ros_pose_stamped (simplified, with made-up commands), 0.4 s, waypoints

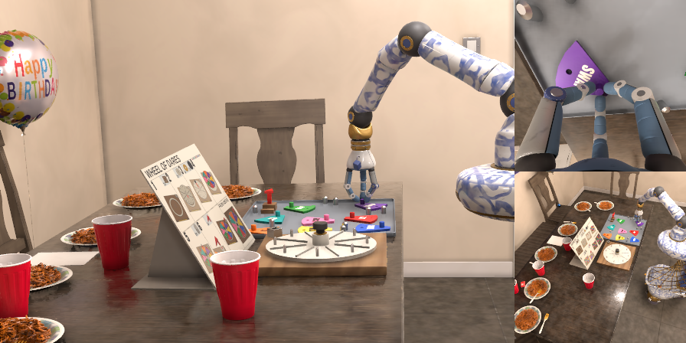R 485 -313 792, 1 0 -100, 81 -59 0, 15, tips 0 -17 146, 13 7 145, -12 7 145. Base. Camera 403 2193 1292, 16 -97 -16, -99 -15 -5
pose: {position: {x: 0.4845, y: -0.3127, z: 0.7919}, orientation: {x: 0.890, y: 0.456, z: 0.004, w: 0.000}}
gripper: {position: 0.0148}
thumb: {thumb_x: 0.0000, thumb_y: -0.0169, thumb_z: 0.1455}
index: {index_x: 0.0129, index_y: 0.0075, index_z: 0.1447}
middle: {middle_x: -0.0125, middle_y: 0.0073, middle_z: 0.1449}
base: {forward: 0.0000, left: 0.0000, turn_left: 0.000}

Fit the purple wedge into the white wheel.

pose: {position: {x: 0.4843, y: -0.3126, z: 0.7894}, orientation: {x: 0.890, y: 0.455, z: 0.005, w: 0.001}}
gripper: {position: 0.0132}
thumb: {thumb_x: 0.0000, thumb_y: -0.0142, thumb_z: 0.1465}
index: {index_x: 0.0122, index_y: 0.0075, index_z: 0.1465}
middle: {middle_x: -0.0111, middle_y: 0.0062, middle_z: 0.1467}
base: {forward: -0.0002, left: -0.0001, turn_left: 0.000}
